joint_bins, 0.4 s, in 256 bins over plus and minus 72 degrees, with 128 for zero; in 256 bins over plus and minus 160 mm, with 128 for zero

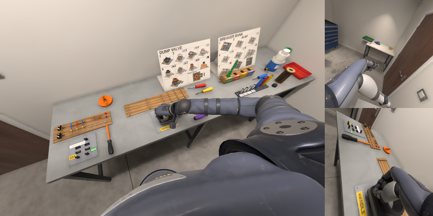R joints 32 53 -71 109 35 -36 20, 435 -151 954, 4 3 -100, 71 70 5, 0, tips 16 36 124, 17 56 126, 6 45 63, -10 43 56, -22 42 51. L joints -2 139 22 138 -97 103 14, 398 404 1463, 74 40 -54, 48 -88 0, 96, tips 15 12 123, 21 -106 124, 4 -106 125, -13 -107 122, -28 -104 102. Torso joints 918. Base. Head -22 57. Camera 115 -27 1616, 50 -21 -84, -38 -92 0

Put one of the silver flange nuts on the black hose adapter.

128 128 128 127 128 129 128 1 128 128 128 128 128 128 128 128 128 128 128 128 128 128 128 128 128 128 128 128 128 128 255 128 128 128 128 128 128 128 128 128 128 128 128 128 128 128 128 128 128 128 128 128
